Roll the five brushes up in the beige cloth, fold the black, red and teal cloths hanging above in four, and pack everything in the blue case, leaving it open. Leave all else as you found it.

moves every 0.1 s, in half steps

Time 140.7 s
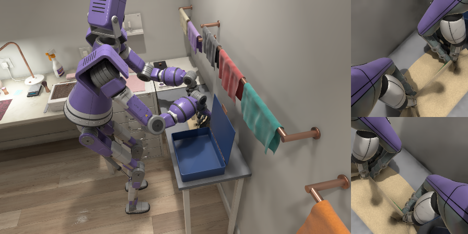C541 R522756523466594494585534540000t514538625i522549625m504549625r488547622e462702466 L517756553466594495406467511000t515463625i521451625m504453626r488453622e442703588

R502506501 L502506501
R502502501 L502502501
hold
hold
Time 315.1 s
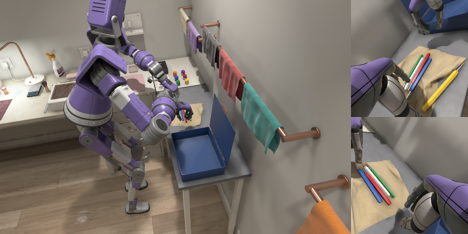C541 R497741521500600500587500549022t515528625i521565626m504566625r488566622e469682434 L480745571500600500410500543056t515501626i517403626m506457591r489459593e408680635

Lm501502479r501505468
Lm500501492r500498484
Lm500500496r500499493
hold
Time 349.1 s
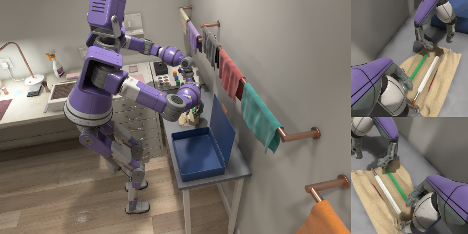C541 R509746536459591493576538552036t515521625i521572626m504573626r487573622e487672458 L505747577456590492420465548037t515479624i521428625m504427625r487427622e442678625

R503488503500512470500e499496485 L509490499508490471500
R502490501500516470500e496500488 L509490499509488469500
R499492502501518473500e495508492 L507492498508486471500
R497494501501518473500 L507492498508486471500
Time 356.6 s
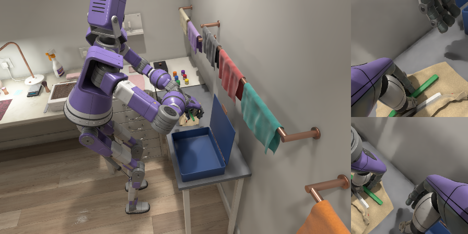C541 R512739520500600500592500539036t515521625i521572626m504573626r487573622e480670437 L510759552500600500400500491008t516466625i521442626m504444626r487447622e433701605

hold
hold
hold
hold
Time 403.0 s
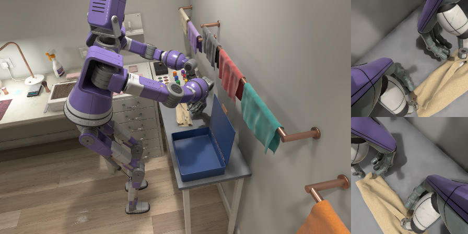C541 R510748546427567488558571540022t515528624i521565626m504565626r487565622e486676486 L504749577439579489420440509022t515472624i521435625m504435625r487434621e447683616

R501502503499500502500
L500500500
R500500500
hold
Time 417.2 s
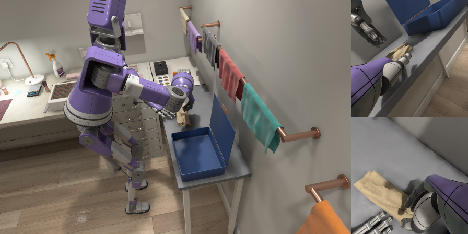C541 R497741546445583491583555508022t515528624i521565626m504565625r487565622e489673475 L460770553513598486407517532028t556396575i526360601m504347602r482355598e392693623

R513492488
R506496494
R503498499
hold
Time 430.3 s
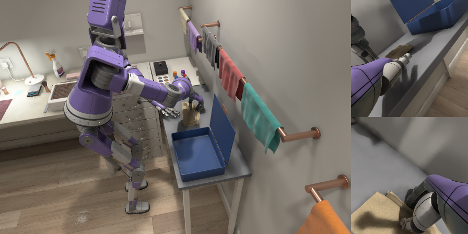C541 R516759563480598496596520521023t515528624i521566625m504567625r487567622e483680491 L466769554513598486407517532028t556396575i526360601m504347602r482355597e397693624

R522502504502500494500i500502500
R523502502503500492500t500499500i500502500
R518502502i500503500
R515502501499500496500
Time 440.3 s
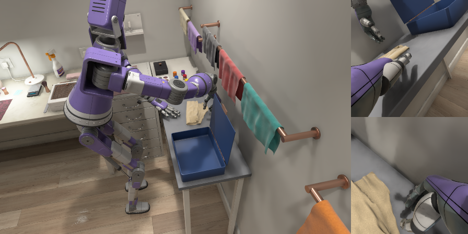C541 R535743542455589493585545528026t515526624i521567625m504567626r488568622e491668482 L466769554513598486407517532028t556396575i526360601m504347602r482355597e397693624

hold
R501498496
hold
hold
R498502506499502497500t500501500i500499500m500499499r500497500 L505500504500502500500
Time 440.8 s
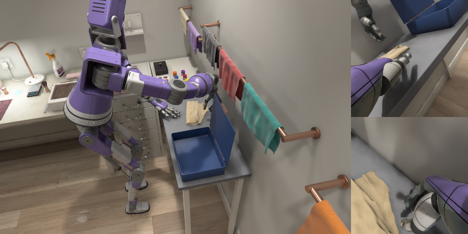C541 R535743541454588492584546528026t515526624i521567625m504567626r488568622e491668481 L466769554513598486407517532028t556396575i526360601m504347602r482355597e397693624

R497502514500504494500t500504499m500498499 L509500510
R495506526501506485500t500502500m500498500 L517498519500504500500
R494508534499508478500m500501500 L522498527500506500500
R493510542501510475500t500503500i500498500m500499500 L526498528500508500500
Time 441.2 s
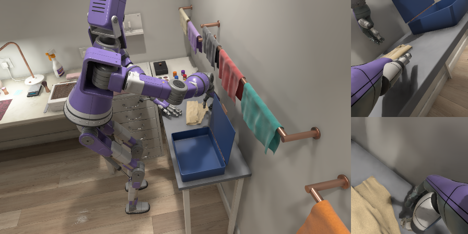C541 R535744546464593494590536523022t515529624i521566625m504566625r488565622e491669482 L470769559513598486408517535028t556396575i526360601m504347602r482355597e399691626

R491512548502512471500t500500501i500499500m500498500 L527498527500508500500
R492516546502514471500t500501500m500499500 L523500519
R490520545501514473500t500504499i500498500m500499500 L519502511500502500500
R493526538501516473500t500501500i500501500 L514504503
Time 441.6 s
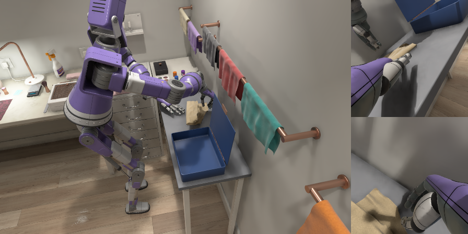C541 R534748556483598498597518515018t515532624i521564625m504564625r488565622e489671487 L474769562513598485409517538028t556396575i526360601m504347602r482355597e404689628

R493530531501518475500t500504499i500498500m500499500e482518538 L513504500
R493532525502518477500t500498500i500499500 L509502499
R497528520502516482500 L506500500
R497524514501512485500t500497501e476528525
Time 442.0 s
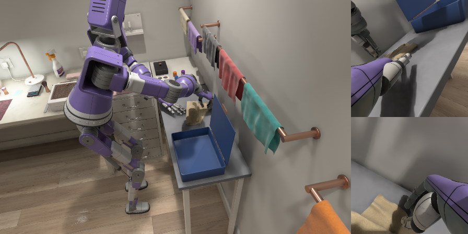C541 R533754561497600500600503503018t515531624i521564625m504564625r488565622e485676494 L476770562512598485409517538028t556396575i526360601m504347602r482355597e405689628

R498514510499508491500e479524516
R499508504499504496500e489514507
Re496504501
hold
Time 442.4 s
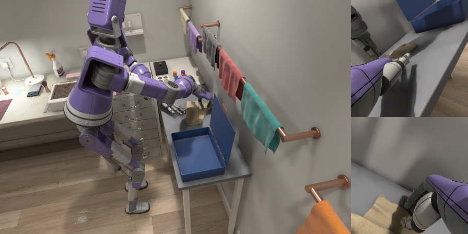C541 R533755562500600500600500500019t515530624i521564625m504564625r488565622e482679496 L476769562513598485409517538028t556396575i526360601m504347602r482355597e405690628

R500500500
L500502500
R500502500
R500504500
R500508500e491514501
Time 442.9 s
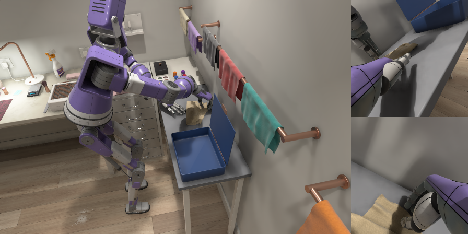C541 R533756562500600500600500500019t515530624i521564625m504564625r488565622e482679496 L476770562512598485409517538028t556396575i526360601m504347602r482355597e405690628

R500512500e487516502
R500514500
R500514500
R499516502
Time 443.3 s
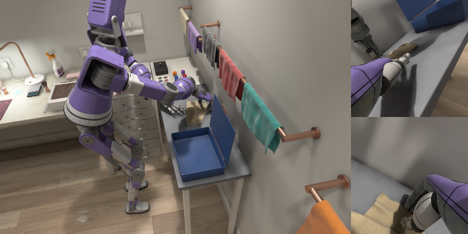C541 R533758562500600500600500500019t515530624i521564625m504564625r488565622e480681497 L476770562513598485409517538028t556396575i526360601m504347602r482355597e405690628

R500516500
R500510500
R500506500
hold
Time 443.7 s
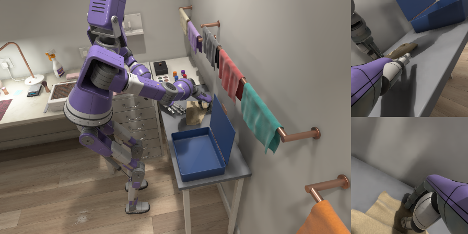C541 R533760562500600500600500500019t515530624i521563625m504564625r488565622e479682499 L476770562513598485409517538028t556396575i526360601m504347602r482355597e405690628

hold
Rt500503500i500499500m500498500r500497500
Rt500505500i500496500m500496500r500495500
Rm500496500r500495500
Rt500506499i500496500m500496500r500495500
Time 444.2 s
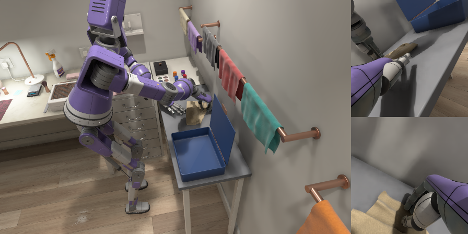C541 R533760562500600500600500500012t515532625i521560625m504560625r488559622e479682499 L476770562513598485409517538028t556396575i526360601m504347602r482355597e405690628

Rt500506499i500496500m500496500r500495500
Rt501505500i500496500m500496500r500495500
Rt501504500i500496500m500495500r500495500
Rt500504500i500496500m500495500r500495500
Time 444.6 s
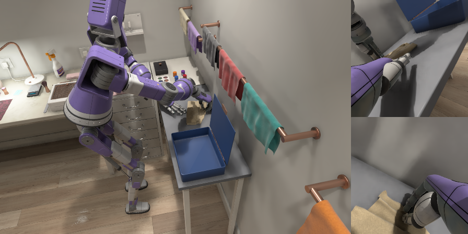C541 R533760562500600500600500500002t515537624i521555625m504554625r488553622e479682499 L476770562513598485409517538028t556396575i526360601m504347602r482355597e405690628

Rt500505500i500496500m500495500r500494500
Rt500505500i500496500m500495500r500495500
Rt501507500i500496500m500495500
Rt501508499i500495499
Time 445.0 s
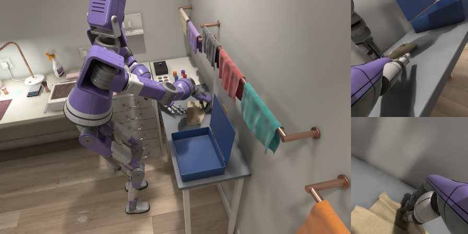C541 R533760562500600500600500500000t514539626i521551626m504549626r488548622e479682499 L476770562513598485409517538028t556396575i526360601m504347602r482355597e405690628

Ri500497500m500499500
Rt501510497i500496499m500497499
Rt502513496i499494498m500496498
hold
hold
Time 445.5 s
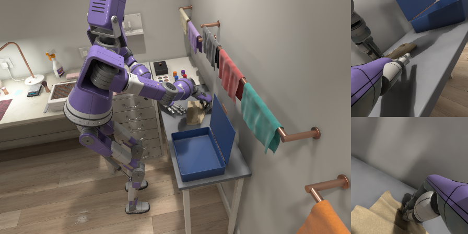C541 R533760562500600500600500500000t514540626i521549625m503548626r488547622e479682499 L476770562513598485409517538028t556396575i526360601m504347602r482355597e405690628

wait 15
R499504497
R499498497499500502500
R497490497499498502500
R495482496499498502500t502513496
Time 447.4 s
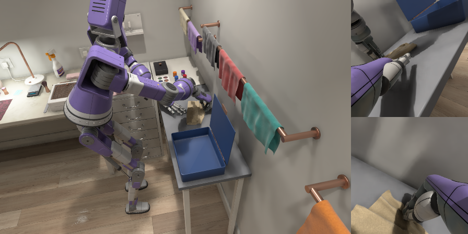C541 R533759562499600499600501501000t514542625i521549625m503547625r488547622e479682498 L476770562512598485409517538028t556396575i526360601m504347602r482355597e405690628

R491478495501498504500
R490476498500498506500
R488474498500496506500
R483474500499496504500
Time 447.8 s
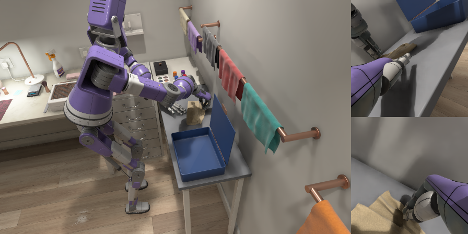C541 R531754561496600499600504503000t514542625i521550625m503547625r488547622e482681494 L476770562513598485409517538028t556396575i526360601m504347602r482355597e405690628

R480476497498496506500i500494498
R477478498500494506500
R475480499499494508500t502511496
R473484499499494508500t501501499i500501500m501503500r500504500
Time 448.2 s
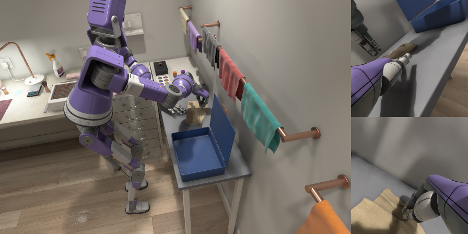C541 R526749561492600499599508506000t514542625i521550625m503547625r488547622e483680489 L476770562513598485409517538028t556396575i526360601m504347602r482355597e405690628

R472484501499494508500
R475488499499494508500
R481490500500496506500t501504499i500501500m500501500
R489496500i500501500e506492496
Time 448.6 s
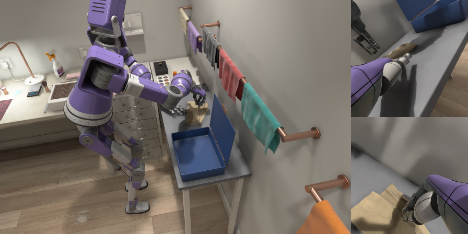C541 R521747561487599498599513510000t514540625i521549625m504550625r488551622e484679487 L476770562513598485409517538028t556396575i526360601m504347602r482355597e405690628

R496498501499498502500e504492499
hold
Rt501504499
hold
Ri500502500
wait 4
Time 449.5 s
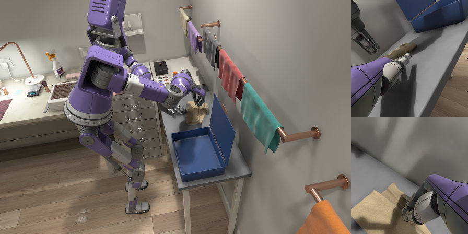C541 R520746561487599498598514511000t513540625i521549625m504550625r488551622e485678487 L476770562513598485409517538028t556396575i526360601m504347602r482355597e405690628

R495504496500502500500
R488510493t501503498i501502500 L498500499500502500500
R479516486499504497500 L496500501
R474522482499504496500 L496500501
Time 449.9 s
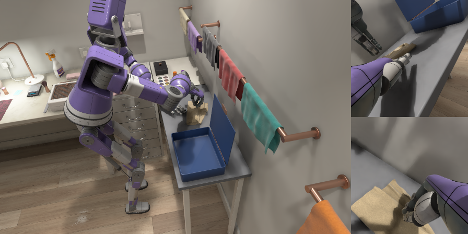C541 R518748559488599498599513509000t513540624i522548625m504550625r488551622e484680486 L475770562512598485410517539028t556396575i526360601m504347602r482355597e405689628

R471526479499506496500t501505499i500502500 L496500501
R473526482t501506499m500499500 L496500501500502500500
R481522489501504498500i500502500 L496500501
R490520492t501504499i500503501m500499500 L496500501500502500500
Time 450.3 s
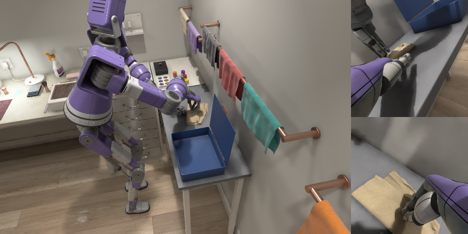C541 R513753556489599498599511506000t513540625i521548625m504550625r488551622e482683482 L474770562512598485410517540028t556396575i526360601m504347602r482355597e405689628

R496516499t501503499m500500499 L496500501
R498516499 L496500501500502500500
R497512501t501504499i501501500 L496500501
R500510500t501505498i500500499m500499500 L496500501500502500500
